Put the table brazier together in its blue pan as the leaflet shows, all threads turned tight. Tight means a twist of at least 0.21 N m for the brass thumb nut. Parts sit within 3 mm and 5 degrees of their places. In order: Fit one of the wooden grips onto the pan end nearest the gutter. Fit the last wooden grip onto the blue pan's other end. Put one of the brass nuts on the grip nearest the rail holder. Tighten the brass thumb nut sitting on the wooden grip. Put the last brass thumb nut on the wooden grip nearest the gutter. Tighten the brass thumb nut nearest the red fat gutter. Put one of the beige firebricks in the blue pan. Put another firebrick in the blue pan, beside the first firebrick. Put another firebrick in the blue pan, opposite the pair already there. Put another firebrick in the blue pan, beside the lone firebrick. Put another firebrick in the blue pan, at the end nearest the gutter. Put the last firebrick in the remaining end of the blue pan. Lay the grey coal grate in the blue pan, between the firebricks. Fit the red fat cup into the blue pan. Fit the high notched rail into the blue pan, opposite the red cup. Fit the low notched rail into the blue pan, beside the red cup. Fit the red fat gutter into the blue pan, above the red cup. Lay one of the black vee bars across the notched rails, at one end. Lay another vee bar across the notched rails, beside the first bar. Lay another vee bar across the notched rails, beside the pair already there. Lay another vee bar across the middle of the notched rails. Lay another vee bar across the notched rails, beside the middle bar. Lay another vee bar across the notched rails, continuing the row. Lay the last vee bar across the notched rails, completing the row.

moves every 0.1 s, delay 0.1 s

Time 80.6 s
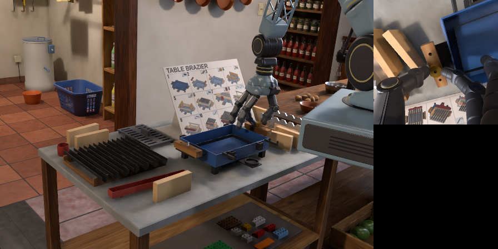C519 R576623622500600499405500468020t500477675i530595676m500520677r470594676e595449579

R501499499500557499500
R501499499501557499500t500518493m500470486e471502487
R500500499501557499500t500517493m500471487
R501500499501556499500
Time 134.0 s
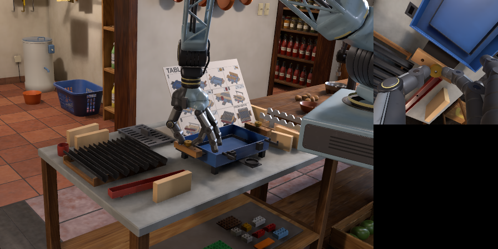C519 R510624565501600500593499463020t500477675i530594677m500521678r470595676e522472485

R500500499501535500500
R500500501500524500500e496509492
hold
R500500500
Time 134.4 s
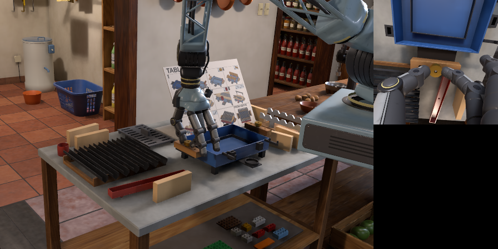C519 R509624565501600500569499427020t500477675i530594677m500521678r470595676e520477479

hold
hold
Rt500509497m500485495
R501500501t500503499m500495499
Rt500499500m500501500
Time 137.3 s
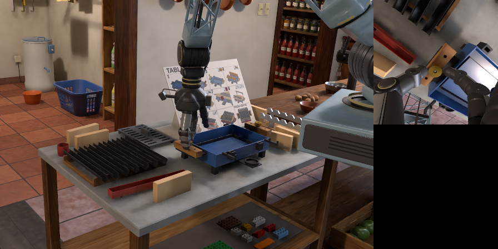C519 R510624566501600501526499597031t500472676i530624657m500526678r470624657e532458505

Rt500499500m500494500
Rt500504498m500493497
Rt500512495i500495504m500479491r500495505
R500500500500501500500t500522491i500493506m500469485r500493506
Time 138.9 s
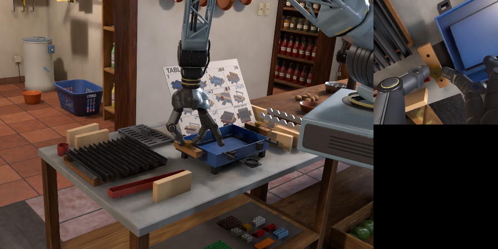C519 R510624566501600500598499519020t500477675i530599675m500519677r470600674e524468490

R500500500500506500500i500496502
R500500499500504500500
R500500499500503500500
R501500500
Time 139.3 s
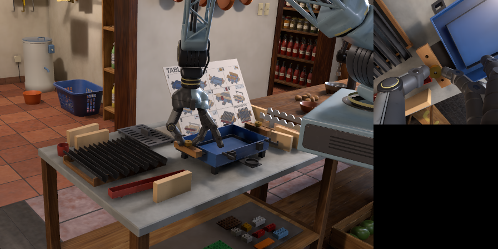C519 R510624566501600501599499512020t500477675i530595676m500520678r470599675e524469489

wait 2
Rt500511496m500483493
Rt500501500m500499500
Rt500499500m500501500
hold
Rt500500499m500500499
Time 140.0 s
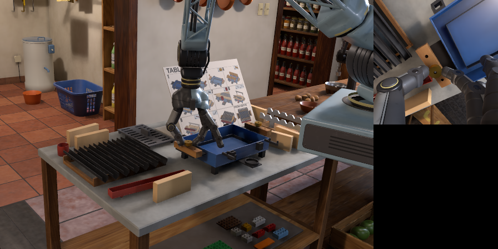C519 R510624565501600501599499512023t500475676i530594677m500521678r470599675e524469489

Rt500499500m500501500
Rt500496500i500502499m500505500r500502499
Rt500494500i500516491m500508500r500513492
Rt500493500i500520488m500506500r500519488
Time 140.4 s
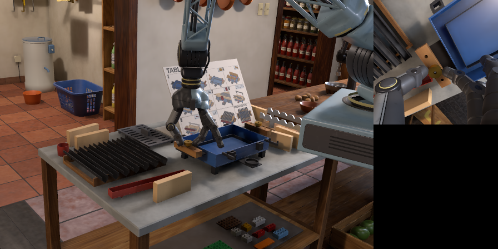C519 R510624566501600500599499511029t500472676i530595676m500524678r470600675e524469489

Rt500497500i500520488r500519487
Rt500501500i500514490r500513490
Rt500502500i500511492r500508493
Ri500507494r500505495
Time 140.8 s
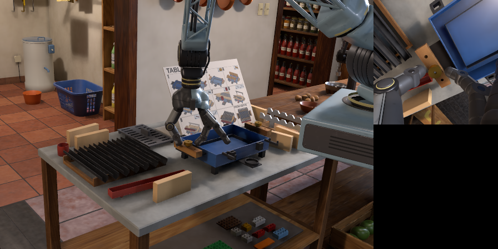C519 R510624566501600500599499511037t500468676i530618662m500529678r470620661e524469489

R499500499i500505496
Rr500502498
R500498500i500503497
R501490501i500502498
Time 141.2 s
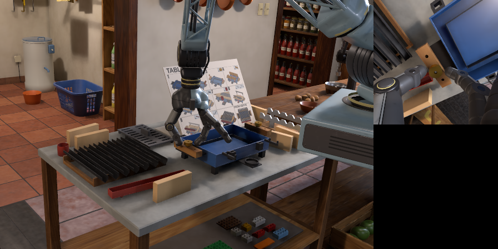C519 R510624565501600500599499511036t500469676i530624658m500529678r470624657e524469489

R501482501
R500478500i500502498
R500480500
R500488500i500503497
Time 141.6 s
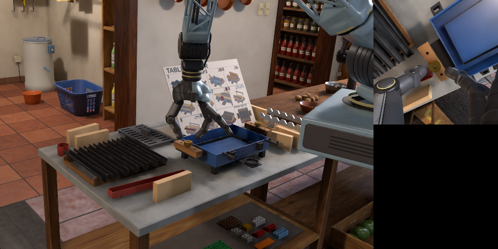C519 R510617565501600500599499511036t500469676i530623659m500529678r470624657e527465487

hold
hold
hold
hold
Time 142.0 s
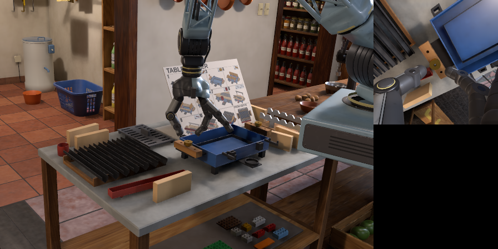C519 R510615565501600500599499511036t500469676i530623659m500529678r470624657e528464486

Rt500497501i500502498m500503501r500499501
Rt500482505i500495504m500517504r500491507
Rt500459506i500486510m500540505r500479515
Rt500445500i500477514m500548501r500475516
Rt500453496i500481511m500545496r500476514
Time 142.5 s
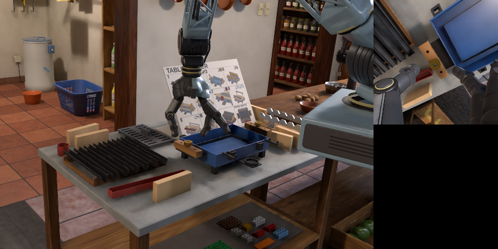C519 R510615565501600500599499511085t500446682i530611668m500554683r470612666e528464486

Rt500472494r500483509
Rt500487496i500491504
Rt500494497
Ri500495502
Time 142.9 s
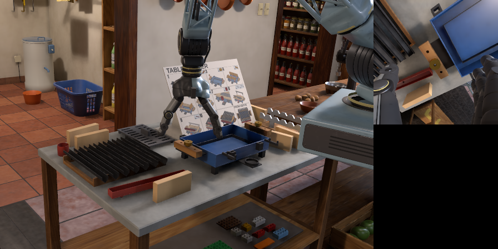C519 R510615565501600500599499511152t500410677i530594677m500589679r470591678e528464486

R499493499500494500500t500501499i500494500m500497499r500496500
R499482496500484500500t500505500i500492500m500494500r500493500
R497474489500473500500t500509500i500490500m500491500r500491500e523477493
R496474480500465500500t500510500i500490500m500490500r500490500e527475490
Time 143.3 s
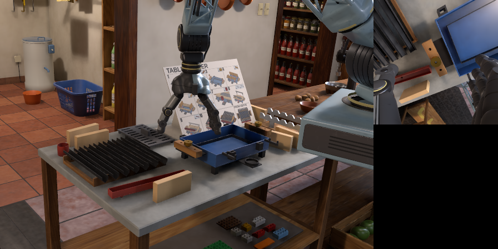C519 R510611564501600501597499525149t500412676i530585679m500585678r470585678e531461486

R493480470500460499500t500509500i500490500m500490500r500490500
R491485462500458499500t500508499i500490499m500490499r500489499
R490491456501458499500t500507499i500490499m500490499r500489499
R489495451500459499500t500506500i500490500m500489500r500489500
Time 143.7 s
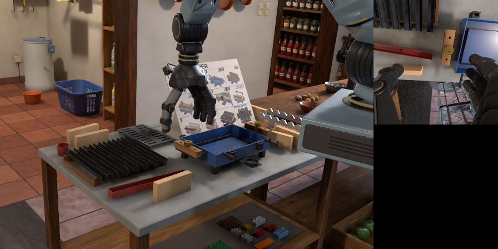C519 R506603552501600502569498573125t500423676i530571678m500572678r470571678e542451482

R489500449500459499500t500507500i500490500m500489500r500490500
R488503452500459500500t500508500i500489500m500489500r500489500
R490507456500459500500t500509500i500488500m500489500r500489500e511493496
R492511463500459500500t500509500i500488500m500489500r500488500e505496500
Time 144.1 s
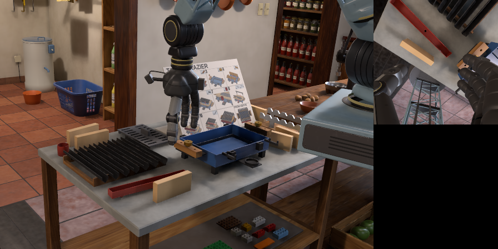C519 R501603532500600503517497598105t500431676i530559678m500559678r470559678e550445477

R494517471500459500500t500510500i500488500m500488500r500488500e498499507
R495522479500459500500t500510500i500488500m500488500r500488500
R497529487500462500500t500510500i500488500m500488500r500488500
R499537494499466500500t500510500i500488500m500488500r500488500
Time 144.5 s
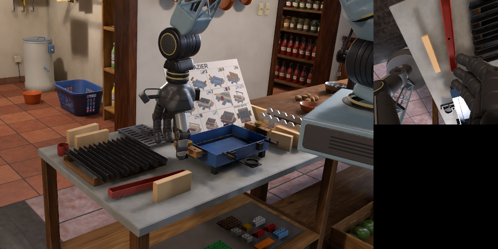C519 R499611521499600504460496592081t500441676i530545678m500545678r470545678e550445479

R500538499499475501500t500510500i500488500m500488500r500488500
R501531502499486501500t500510500i500488500m500488500r500488500
R501519501t500511500i500489500m500489500r500490500
Rt500512500i500495500m500495500r500495500
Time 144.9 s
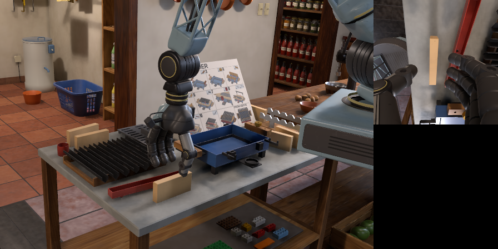C519 R498625521498600503434496575056t500452676i530531678m500531678r470531678e541450489

Rt500512500i500496500m500496500r500496500
R501499501500500500500t500512500r500498500
R501500501t500512499
Rt500506498i500497499m500497499r500497499
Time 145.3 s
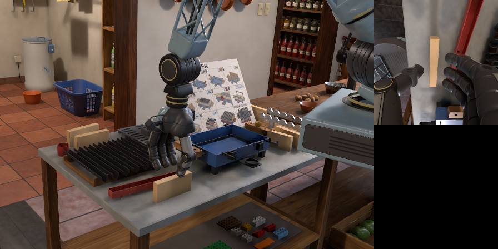C519 R499626521497600503434496575038t500465676i530526678m500526678r470526678e540451491

Rt500502500i500500499m500499500r500500501
Rt500503500i500501500m500501500r500501500
R501502500t500504500i500499500m500499500r500499500
R502504500t500510497i500495499m500495499r500495498
R503509500t500501500i500500501m500501500r500501500
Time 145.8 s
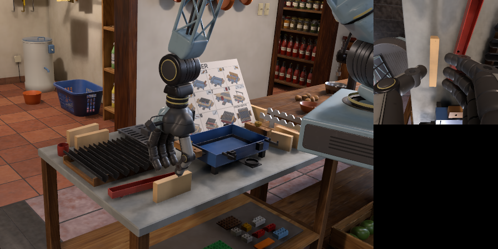C519 R499626521497600503434496575032t500470676i530525678m500525678r470525678e539452491

R502513500i500502501r500502501
R501517500i500503501m500503501r500503501
R501517500t500500501i500498500m500499500r500499500
R501513500t500504501i500495500m500494501r500495500
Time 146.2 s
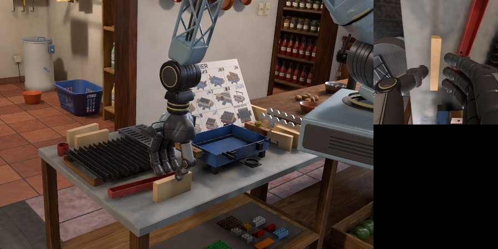C519 R499631521498600503434496575029t500473675i530525678m500525678r470525678e536454493

R501509500t500508500m500495500
Rt500505500i500495500m500495500r500495500
R500502501t500505500i500495500m500494500r500495500
R500500501t500501500i500495500m500495500r500495500
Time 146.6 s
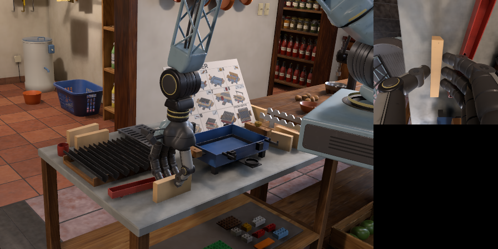C519 R500635521498600503434496575019t500478676i530520678m500520678r470521678e533457496

Rt500508497i500496498m500497498r500497498
R500500500t500516493i500493497m500494497r500494497
R500497500t500519492i500493496m500493496r500493497
R500489500t500517493
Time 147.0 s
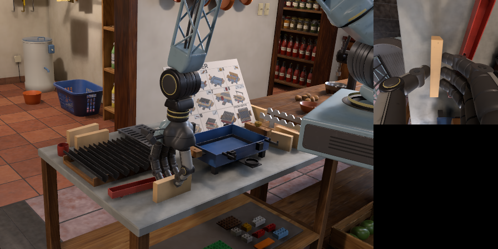C519 R500635521497600503434496575016t500479676i530518678m500518678r470518677e533457496

R500479501t500518493i500491497m500491497r500491497
R501470503i500490497m500490497
R503462510500500501500r500490497e527477488
R505457519501500501500e532474492
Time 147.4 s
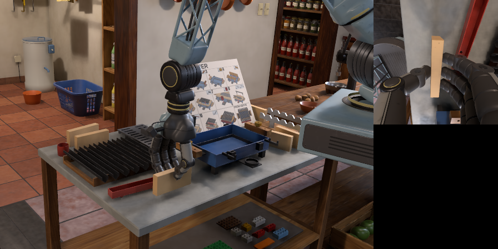C519 R499630521497600503434496575015t500480675i530518678m500518678r470518678e538453493

R507457529
R509463539502500501500
R511472547
R512480550501501501500
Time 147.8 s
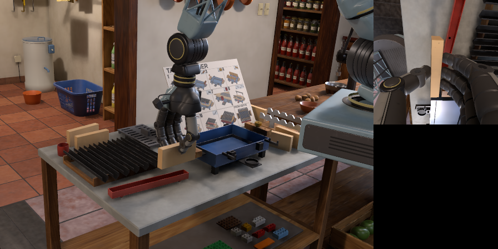C519 R502614529496600504434494575015t500480675i530518678m500518678r470518678e550442494

R512487553501501501500t500516494i500491497m500491497r500492497
R513492555
R513495556502500500500
R514497555
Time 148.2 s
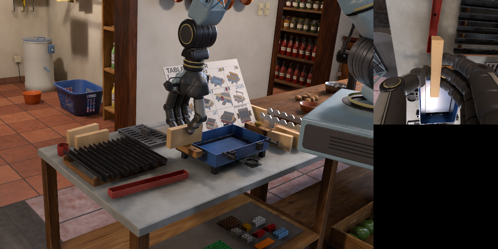C519 R508606552494600505435492575015t500480675i530518678m500518678r470518678e555439506

R514499554501501501500e499503531
R513499555501501501500
R513500555
R514502554501500501500t500515494m500492497
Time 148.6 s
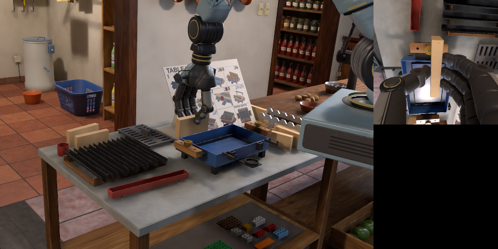C519 R514606574493600507435490576015t500480675i530518678m500518678r470518678e555440519

R513507549501500501500
R510513539i500492497
R506518524501500501500
R502519510
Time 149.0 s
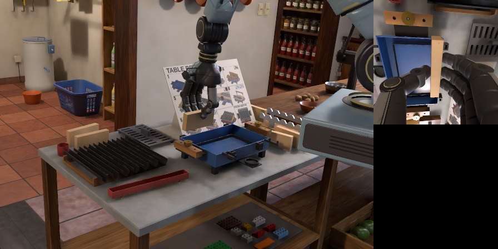C519 R519609594492599507435490576015t500480675i530518678m500518678r470518678e555444533

R501514502
R500506499
hold
hold
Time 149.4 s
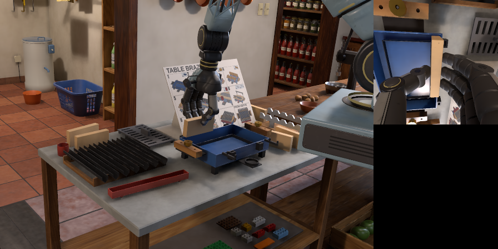C519 R520615597492599508435489575015t500480675i530518678m500518678r470518678e553447539

hold
R500500501
R500502501
R500506501
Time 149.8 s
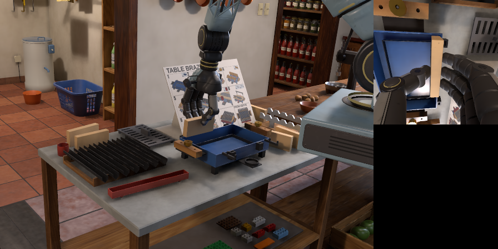C519 R520615597492599508435488576015t500480675i530518678m500518678r470518678e553447539

R499511500
R496514500
R495515501
R497514501
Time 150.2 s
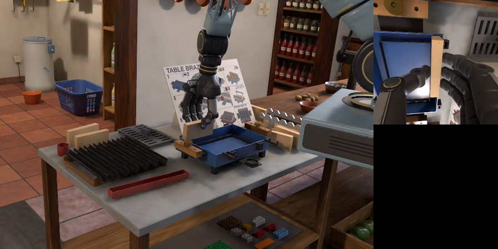C519 R520618597492599508436489576015t500480675i530518678m500518678r470518678e551449542

R499514500
R500510501499500500500
R500507501498500499500
R499505501498500498500
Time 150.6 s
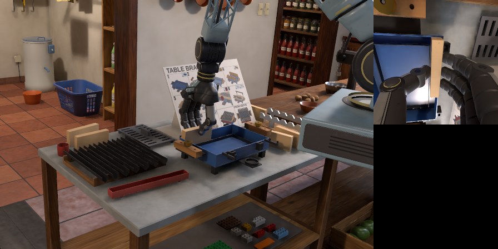C519 R519625597492599508435489576015t500480675i530518678m500518678r470518678e549453546

R499504501498500498500
hold
hold
hold
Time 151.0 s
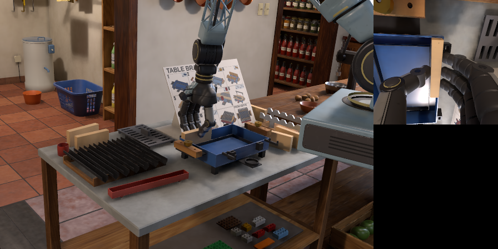C519 R518627598494600505435493576015t500480675i530518678m500518678r470518678e546455546

hold
R500501500t500511496i500493498m500494498r500494498
Rt500504498i500498499m500498499r500498499
Rt500499500i500501500m500501500r500501500
hold
Rt500499500i500501500m500501500r500501500
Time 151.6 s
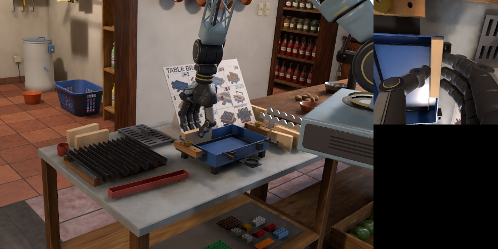C519 R518627598494600505435493576017t500479676i530519678m500519678r470519678e547456546

R500501500i500502500m500501500r500501500
Rt500497500i500504500m500503500r500503500
Rt500497500i500505500r500503500
hold
Ri500504501r500501500
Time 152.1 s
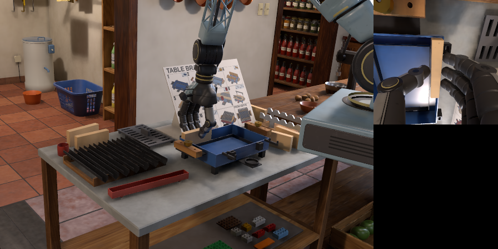C519 R518627598494600505435493576023t500476676i530522677m500522678r470522678e547456547

Ri500503501
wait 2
R500492500e499496489
R499483500i500502501e501492483
R491475500i500500501m500501500e502490480
R481475502500499499500t500498500i500501500m500502500r500502500e499493480
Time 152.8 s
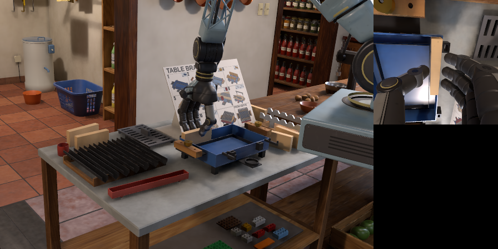C519 R518624598494600505435493576024t500475676i530525678m500523678r470523678e547454543

R464480505t500497500m500503500r500503500e489502481
R451487506500498499500e480512484
R443494507500498499500e474519488
R442498507500498500500e473523492
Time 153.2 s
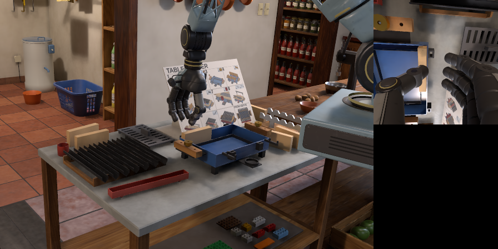C519 R506615600495600504434493575029t500473676i530525678m500525678r470525678e543454536

R442500507500498500500
R441500507500498500500
R441501508500498500500
R441501508500498500500
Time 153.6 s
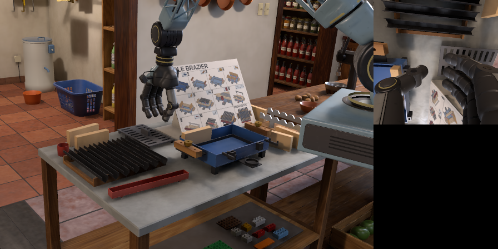C519 R482615603496600504432495573030t500472676i530526678m500526678r470526678e532464534

R442500508500497501500
R442500507500497501500
R442500508
R442501508500498501500e478541506
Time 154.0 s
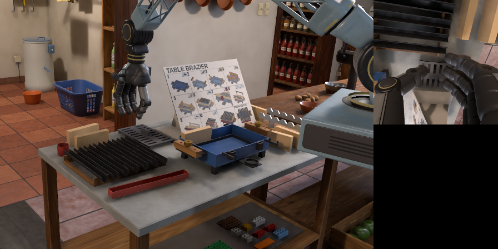C519 R459615607497600503429495571030t500472676i530526678m500526678r470526678e523477535

R441501508500498501500
R443501508500498501500
R447502508
R453504507500499501500
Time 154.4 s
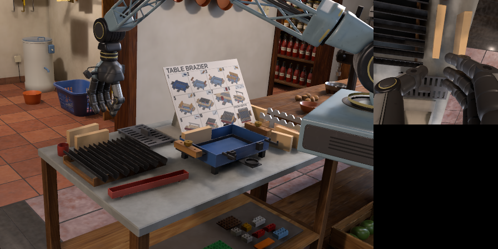C519 R438615610497600503428496569030t500472676i530526678m500526678r470526678e514495539

R459508505500498501500
R467518505
R477525503500499501500
R488526502
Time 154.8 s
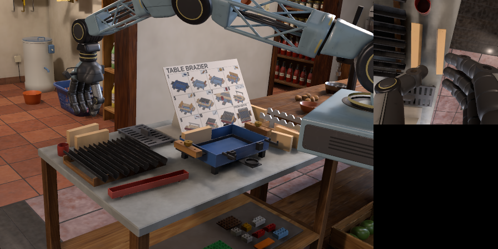C519 R418618613498600503426496567030t500472676i530526678m500526678r470526678e510516546

R496519501
R501510501
hold
hold
